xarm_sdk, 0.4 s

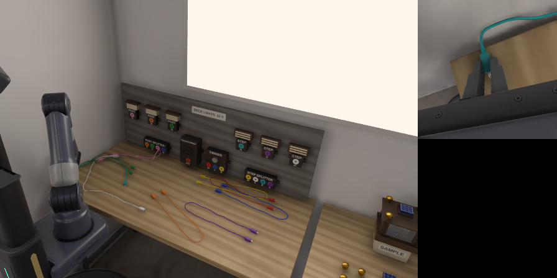R 277 325 20, 5 57 -82, 100 -9 0, 12. Base. Camera -563 -925 1037, 78 38 -49, 46 -89 4
arm.set_servo_cartesian([277.4, 324.8, 19.6, 179.7, -34.9, 85.2])
arm.set_gripper_position(92)
base.move(0.0, 0.0, 0.0)

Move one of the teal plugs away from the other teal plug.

arm.set_servo_cartesian([277.2, 325.1, 20.0, 179.6, -35.0, 85.3])
arm.set_gripper_position(184)
